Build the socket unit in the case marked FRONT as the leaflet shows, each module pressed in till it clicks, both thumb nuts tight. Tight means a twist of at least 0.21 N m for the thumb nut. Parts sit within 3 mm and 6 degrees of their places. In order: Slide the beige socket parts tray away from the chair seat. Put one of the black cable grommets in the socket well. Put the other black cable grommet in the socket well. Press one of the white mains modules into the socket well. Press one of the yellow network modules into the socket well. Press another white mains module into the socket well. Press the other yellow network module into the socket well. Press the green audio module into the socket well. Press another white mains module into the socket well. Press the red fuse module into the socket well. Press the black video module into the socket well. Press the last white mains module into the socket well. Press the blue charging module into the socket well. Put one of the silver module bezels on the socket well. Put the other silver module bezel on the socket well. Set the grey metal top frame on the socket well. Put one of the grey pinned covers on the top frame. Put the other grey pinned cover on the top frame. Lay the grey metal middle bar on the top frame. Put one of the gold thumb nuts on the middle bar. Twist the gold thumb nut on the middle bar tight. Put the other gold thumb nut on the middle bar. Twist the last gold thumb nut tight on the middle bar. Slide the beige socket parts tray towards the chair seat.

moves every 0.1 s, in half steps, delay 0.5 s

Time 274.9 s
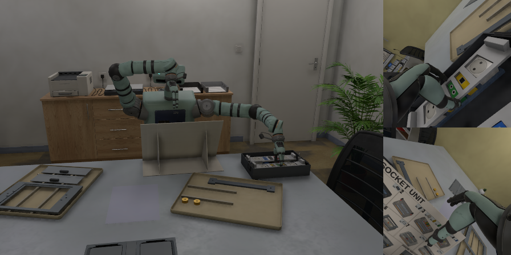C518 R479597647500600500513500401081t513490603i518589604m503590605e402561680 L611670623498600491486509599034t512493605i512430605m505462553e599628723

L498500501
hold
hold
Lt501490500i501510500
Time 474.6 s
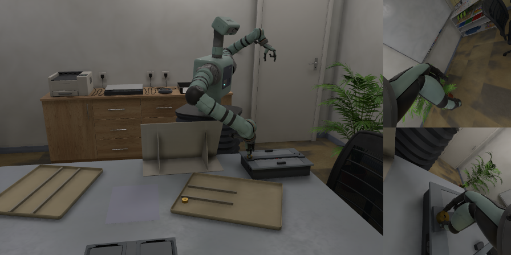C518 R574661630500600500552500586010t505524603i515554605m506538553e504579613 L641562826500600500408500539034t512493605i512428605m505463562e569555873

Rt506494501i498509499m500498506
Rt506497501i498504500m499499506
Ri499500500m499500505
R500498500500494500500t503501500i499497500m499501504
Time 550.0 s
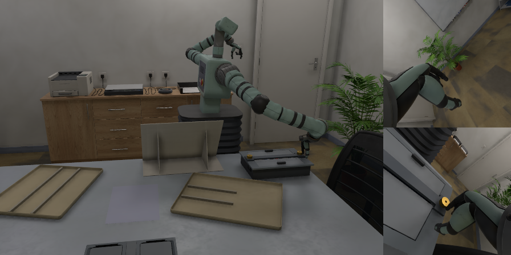C518 R645660630500600500500500600024t512514604i511564605m505537562e582591621 L588562867500600500401500489034t512493605i512428605m505463562e502555873

R519498526
R526496515i498506501
R521496506
Ri498500500
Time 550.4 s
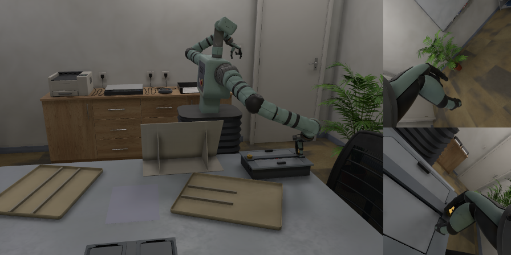C518 R638660632500600500500500600023t512514604i513561605m505537562e575590618 L587561867500600500401500489034t512493605i512428605m505463562e502555873

Ri499498500
Ri499497500
Ri500497500
Ri500496499
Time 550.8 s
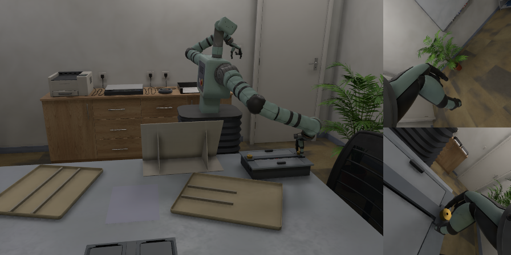C518 R642660637500600500499500600026t512514604i513567606m505537562e577591619 L587562867500600500401500489034t512493605i512428605m505463562e502555873

R506498498
R516498494i501495499
R520496486i501495500
R515498474i501494500
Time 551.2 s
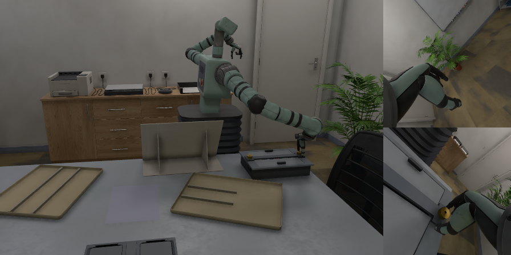C518 R643660637500600500500500600026t512514604i512568606m505537562e578591620 L587562867500600500401500489034t512493605i512428605m505463562e502555873

R504498468i501493500
R487498469
R473498478i502492500
R463498487
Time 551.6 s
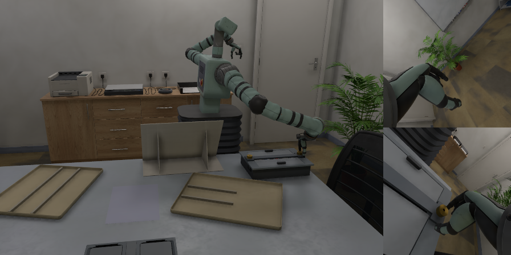C518 R645660636500600500500500600026t512514604i512568605m505537562e580592620 L587562868500600500401500489034t512493605i512428605m505463562e502555873

R459496504i502498500
R466496519i501502500
R481498527i500504500
R499498530i499505500
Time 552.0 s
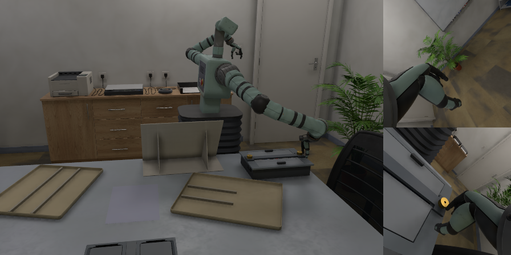C518 R646660630501600500500500600024t512514604i511564605m505537562e582591621 L588562867500600500401500489034t512493605i512428605m505463562e502555873

R512498526
R523498517
R529496507i499502500
R533496498
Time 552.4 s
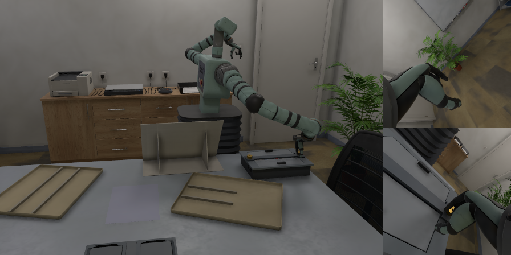C518 R638660632500600500500500600022t512514604i514560605m505537562e576589618 L587561867500600500401500489034t512493605i512428605m505463562e502555873

R528498487
R519498473i499496500
R504498468i499495500
R487496469i500494500
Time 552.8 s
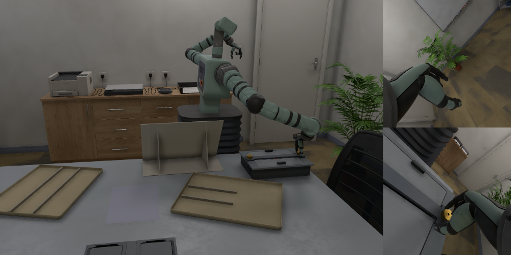C518 R641660637500600500499500600025t512514604i514567605m505537562e577590619 L587562867500600500401500489034t512493605i512428605m505463562e502555873

R473496478i501493500
R464498489i502493500e470498486
R456498504
R463496518
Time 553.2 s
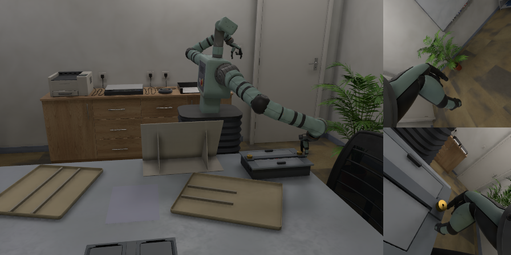C518 R647660633500600500500500600027t512514604i512569605m505537562e583592622 L588562868500600500401500489034t512493605i512428605m505463562e502555873

R479496528i501503501
R499498533i500503500
R513500528i500503500
R523498517
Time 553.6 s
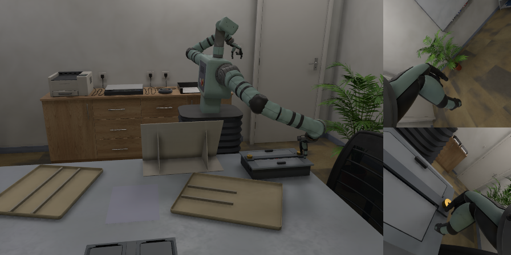C518 R642660629500600500501500600022t512514604i512560605m505537562e579590620 L588562867500600500401500489034t512493605i512428605m505463562e502555873

R523496509i499503500
Ri498501500
R504498499
hold
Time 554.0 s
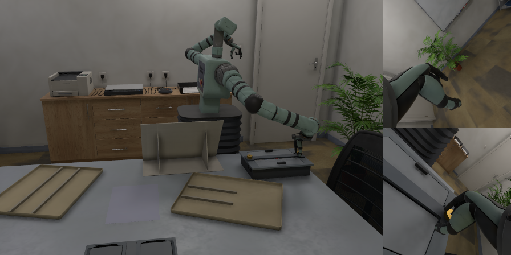C518 R639660635500600500500500600023t512514604i514561605m505537562e575590618 L587562867500600500401500489034t512493605i512428605m505463562e502555873

Ri499497500
Re504490499
Ri500496499e512470495
Ri500495499e519458494
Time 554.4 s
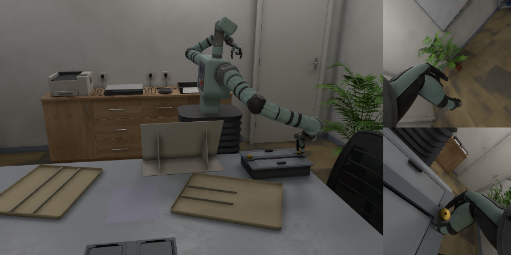C518 R642660637500600500500500600026t512514604i513567605m505537562e578591619 L587562867500600500401500489034t512493605i512428605m505463562e502555873

Re520456496
Ri501495500e523456499
Ri501495500e524460500
Ri501494500e524460503
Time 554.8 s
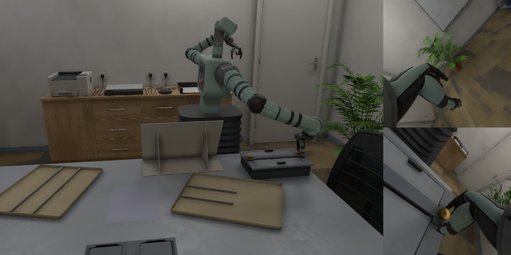C518 R642660637500600500500500600026t512514604i512567606m505537562e578591619 L587562867500600500401500489034t512493605i512428605m505463562e502555873

Re524462506
Re525466508
Re526470509
Ri501493499e525470510
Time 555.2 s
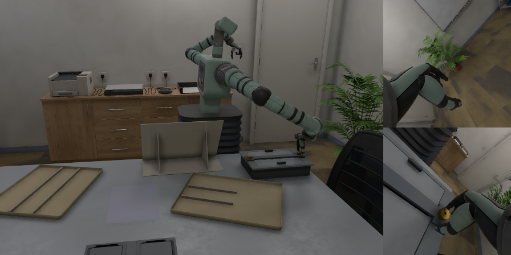C518 R642660637500600500500500600025t512514604i512567605m505537562e583581619 L587562867500600500401500489034t512493605i512428605m505463562e502555873

Re527468514
Re529472515
Ri501493500e527474516
R499498498t500505500i500498500e522484513
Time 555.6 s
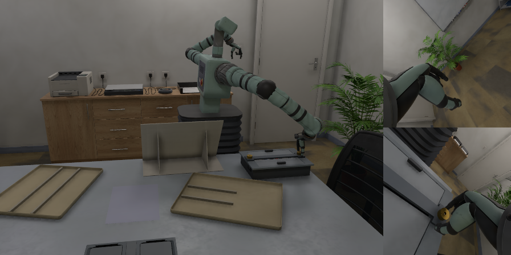C518 R642660637500600500500500600025t512514604i512566605m505537562e588573620 L587562868500600500401500489034t512493605i512428605m505463562e502555873

R498500504i500499500e513488510
R498500507i500501500e507494505
R499498508t500504500i500501500e501498502
R498498507t500504500
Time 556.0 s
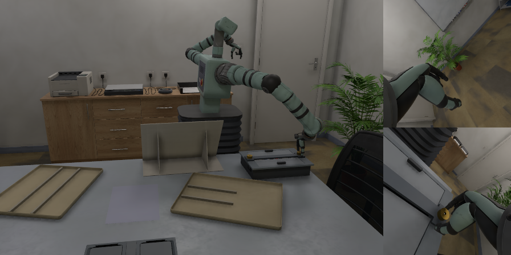C518 R642660637500600500500500600025t512514604i513566605m505537562e593567622 L588562868500600500401500489034t512493605i512428605m505463562e502555873

hold
Rt500503500
Rt500504500
R500496500500526500500t501500500i500498500
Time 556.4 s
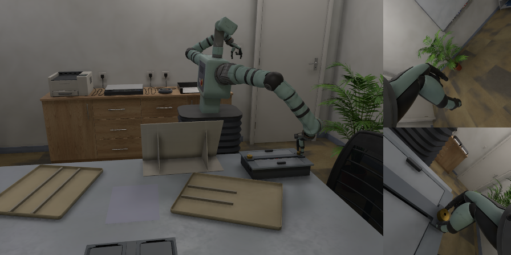C518 R643660638500600500500500600020t512518604i513565605m505537562e597564624 L588562867500600500401500489034t512493605i512428605m505463562e502555873

R498496501500570500500t501504499i501494499m500500499
R497496503500598500500t501508498i501490499m500500497
R497496500500610500500t501510497i501490498
R498496501502608499500t501511498i501492499m500500497
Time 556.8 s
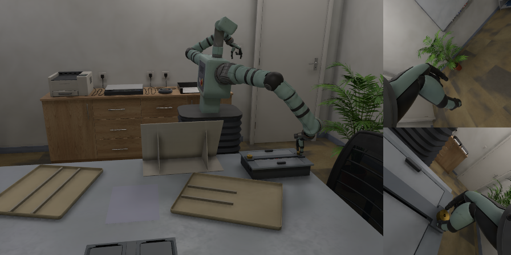C518 R642661639500600500500500600018t512521604i513566605m505537562e597564625 L588562867500600500401500489034t512493605i512428605m505463562e502555873

R500496503500602497500t502511498i501493499m500500497
R497496503500600500500
R497496503500604500500i500494499m500500497
R500496500500608500500e482530492
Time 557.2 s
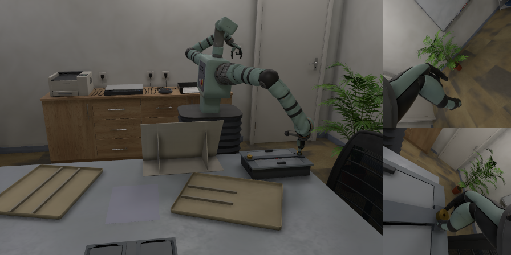C518 R643661639500600499552501585012t512523604i513559605m505537561e589561620 L588562867500600500401500489034t512493605i512428605m505463562e502555873

R500496500499610498500m500500497
R501496502499610498500
R503498500499610498500e539544514
R502498499497612500500m500501498
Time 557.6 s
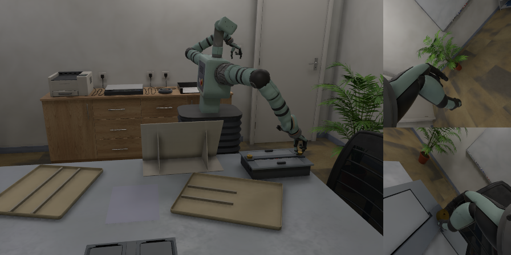C518 R642661639499600500597501524011t511524604i514559605m505537557e578560616 L587562867500600500401500489034t512493605i512428605m505463562e502555873

R502496499497612500500
R502496499498598501500
R502496499498564501500
R505498509497534500500e512542514
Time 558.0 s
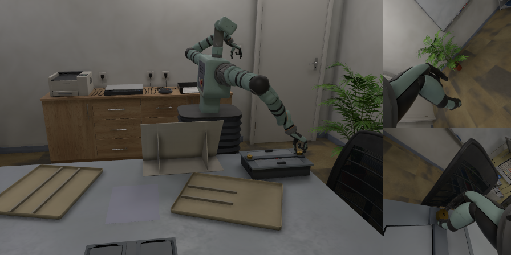C518 R642661639500600501583501444011t512524605i513558605m505537554e578567615 L587562867500600500401500489034t512493605i512428605m505463562e502555873

R505498509497522500500e471596509
R509494511500520500500e440652525
R503494497500522497500t504506498i501489498e426674552
R494498490499526498500t502503499i501488497e436662579
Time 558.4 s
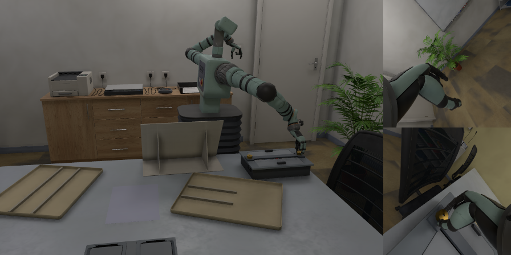C518 R642661640500600501523501403012t512523605i513558605m505538553e588577620 L588562868500600500401500489034t512493605i512428605m505463562e502555873

R488500489497526500500t500504499i501487497e459632593
R489502493496524501500t499508498i501490498e480598593
R492504497496524501500i501492498e494572589
R492506497498524501500t498511497i501494498e503554587
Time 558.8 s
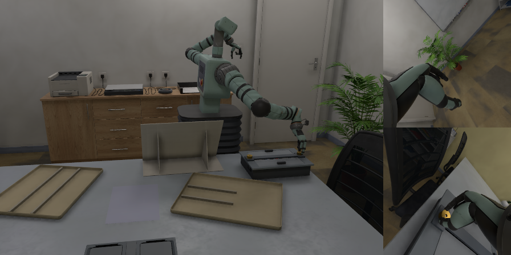C518 R644660641500600501505501400007t513530603i513561605m505538553e583596624 L587561867500600500401500489034t512493605i512428605m505463562e502555873

R490508498498520501500e504534563
Re502514527
Rt496511497i500494499
hold
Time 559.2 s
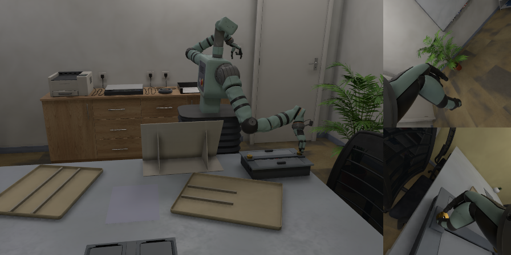C518 R644660640500600501487501401009t515525604i514556605m505538553e575624642 L588562868500600500401500489034t512493605i512428605m505463562e502555873

hold
hold
R492506497501498502500t496508498i500495499
R490508495501496502500t499502500i500499500e490500495
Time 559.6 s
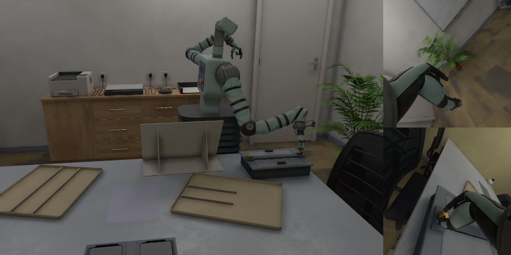C518 R643660639501600500476500403009t516525604i514556604m505538553e576632655 L588562868500600500401500489034t512493605i512428605m505463562e502555873

R488508495501492502500t500499500i500501500
R490506495501482502500i500502500e481492472
R493504495500454500500t499500499i500502500e465478440
R495502497500424500500t498500499i500503500e447452404
R495500497500408500500t497495499i500505500m500499502
R495500497501406502500t494494499i499504500m500500505
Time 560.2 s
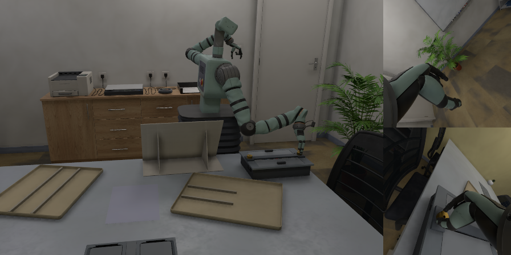C518 R643660639500600500477500403011t516524605i514556605m505538553e575632654 L588562868500600500401500489034t512493605i512428605m505463562e502555873

R496500498503406500500t494494500m500500505
R497500500503404500500t495496500m500500505
R500500500503404500500i499501500m500500505
R500500500503406500500t499500500i499502501m500499504e480404449
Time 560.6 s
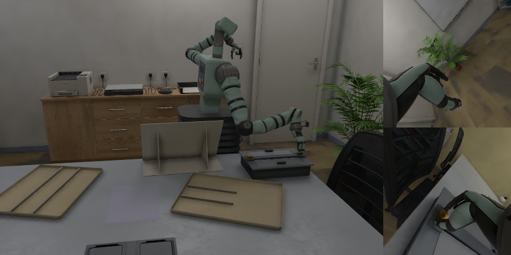C518 R642661639500600500510500401016t519520605i514559605m505538553e568627642 L588562868500600500401500489034t512493605i512428605m505463562e502555873

R500500500503406500500t501501500
R498500501503412500500m500500502
R500500497503444497500m500500501
Rt500501500
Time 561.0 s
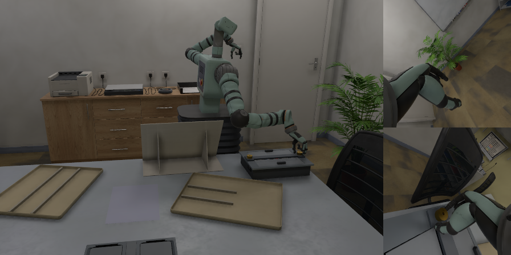C518 R642661639499600499573500431023t513514604i513562605m505537558e558608622 L587562867500600500401500489034t512493605i512428605m505463562e502555873

Ri500499500
hold
R500498500500500500500t499502501i500496500
R503496500t499504500i500493499
